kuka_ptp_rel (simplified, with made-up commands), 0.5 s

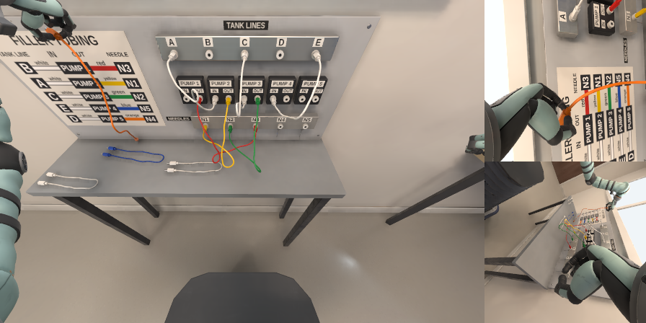R joints -3 75 54 113 150 -115 -23, 345 -439 1149, 45 -12 -88, 26 97 0, 0, tips 15 31 91, 16 48 92, 6 37 63. L joints 74 56 0 85 81 -123 9, 596 425 1266, 35 54 -76, -88 48 -6, 3, tips 13 -27 90, 15 -48 93, 6 -38 52. Torso joints 247. Base. Head 0 43. Camera 138 -1 1369, 64 0 -77, 0 -100 0

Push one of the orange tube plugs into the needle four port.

R: PTP_REL {A1 0.05, A2 0.02, A3 -0.10, A4 -0.05, A5 -0.05, A6 0.04, A7 -0.04}
L: PTP_REL {A1 4.03, A2 8.41, A3 2.44, A4 8.76, A5 35.60, A6 -9.21, A7 -2.26}
L: GRIP(0.0)
